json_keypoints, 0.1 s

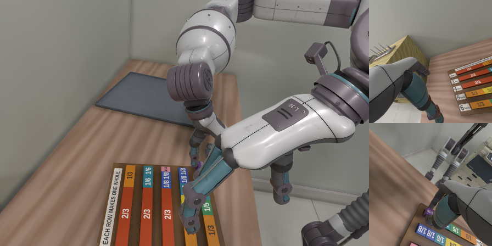R 601 -91 60, 20 -1 -98, -98 8 -20, 8, tips 21 38 153, 23 78 155, 9 55 82. L 650 233 262, 0 0 -100, -98 -18 0, 119, tips 22 14 152, 30 -130 154, 6 -130 154. Base. Camera 799 489 543, -19 -84 -51, -98 15 13
{"right": {"points": [576.6, -89.9, 177.9, 614.2, -92.4, 63.1, 587.0, -90.2, 57.5], "thumb": [21.3, 38.2, 152.8], "index": [23.3, 78.4, 154.8], "middle": [9.0, 54.5, 82.2]}, "left": {"points": [649.9, 233.8, 381.8, 581.4, 221.0, 261.8, 718.3, 245.5, 261.7], "thumb": [21.6, 13.6, 151.9], "index": [29.9, -129.6, 153.6], "middle": [5.8, -130.2, 154.5]}, "base": [0.0, 0.0, 0.000]}

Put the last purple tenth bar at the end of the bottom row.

{"right": {"points": [576.5, -91.9, 169.3, 610.0, -93.1, 53.6, 590.5, -91.3, 49.7], "thumb": [22.3, 42.1, 151.9], "index": [24.3, 74.4, 153.8], "middle": [8.9, 55.0, 80.6]}, "left": {"points": [649.7, 233.7, 381.9, 581.2, 220.9, 262.0, 718.0, 245.4, 261.8]}}
